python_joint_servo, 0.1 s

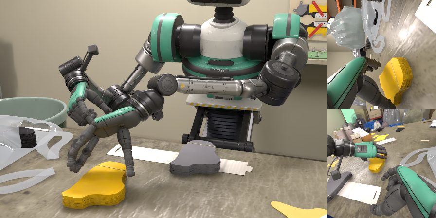R joints 28 35 13 114 74 -77 29, 553 -235 74, 1 76 -66, 100 0 1, 47, tips 15 4 124, 16 89 125, 6 44 74, -10 40 67, -21 39 59. L joints 92 -1 -68 54 48 -44 -36, 749 -131 44, 66 11 -74, -20 98 -3, 96, tips 15 12 123, 21 -105 124, 4 -106 125, -12 -107 122, -28 -103 103. Torso joints 107. Base. Camera 1303 198 365, -90 -32 -29, -33 94 -1
right.servo_j([0.487, 0.606, 0.229, 1.985, 1.290, -1.345, 0.511])
right.gripper.move(0.047)
right.move_thumb(0.015, 0.004, 0.124)
right.move_index(0.016, 0.089, 0.125)
right.move_middle(0.006, 0.044, 0.074)
right.move_ring(-0.010, 0.040, 0.067)
right.move_little(-0.021, 0.039, 0.059)
left.servo_j([1.600, -0.021, -1.192, 0.948, 0.836, -0.765, -0.629])
left.gripper.move(0.096)
left.move_thumb(0.015, 0.012, 0.123)
left.move_index(0.021, -0.105, 0.124)
left.move_middle(0.004, -0.106, 0.125)
left.move_ring(-0.012, -0.107, 0.122)
left.move_little(-0.028, -0.103, 0.103)
torso.move(0.107)
base.move(0.000, 0.000, 0.000)

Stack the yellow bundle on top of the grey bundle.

right.servo_j([0.488, 0.606, 0.230, 1.987, 1.290, -1.346, 0.512])
right.move_thumb(0.015, 0.005, 0.124)
right.move_index(0.016, 0.090, 0.125)
right.move_middle(0.006, 0.043, 0.074)
right.move_little(-0.021, 0.040, 0.060)
left.servo_j([1.586, -0.028, -1.210, 0.921, 0.839, -0.728, -0.635])
left.gripper.move(0.095)
left.move_thumb(0.015, 0.013, 0.123)
left.move_index(0.021, -0.105, 0.125)
left.move_ring(-0.012, -0.106, 0.122)
left.move_little(-0.028, -0.105, 0.102)
